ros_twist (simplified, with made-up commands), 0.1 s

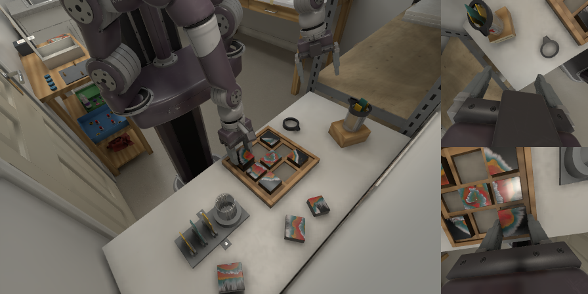R 330 -10 53, 19 0 -98, 0 -100 0, 52. L 343 340 177, 34 5 -94, -75 -58 -31, 94. Base. Camera 652 -283 611, -54 34 -77, 64 76 -12

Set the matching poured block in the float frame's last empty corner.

right_twist: {linear: {x: 0.008, y: 0.001, z: -0.030}, angular: {x: 0.00, y: 0.00, z: 0.00}}
right_gripper: {position: 0.043}
left_twist: {linear: {x: 0.000, y: 0.000, z: 0.000}, angular: {x: 0.00, y: 0.00, z: 0.00}}
left_gripper: {position: 0.094}
cmd_vel: {linear: {x: 0.000, y: 0.000}, angular: {z: 0.00}}
